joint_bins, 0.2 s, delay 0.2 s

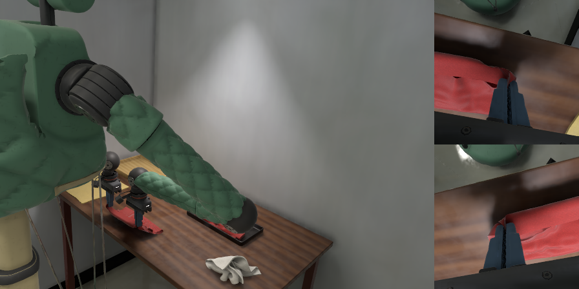R joints 42 32 -97 121 38 -86 93, 382 -1 71, 0 0 -100, -1 100 0, 2. L joints -14 34 -29 128 21 -97 42, 380 206 71, 0 0 -100, -1 100 0, 2. Torso joints 935. Base. Camera -443 -1088 957, 71 60 -35, 67 -74 9

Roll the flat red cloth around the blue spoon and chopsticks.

130 128 130 129 130 127 127 7 130 127 129 129 130 125 128 7 128 128 128 128
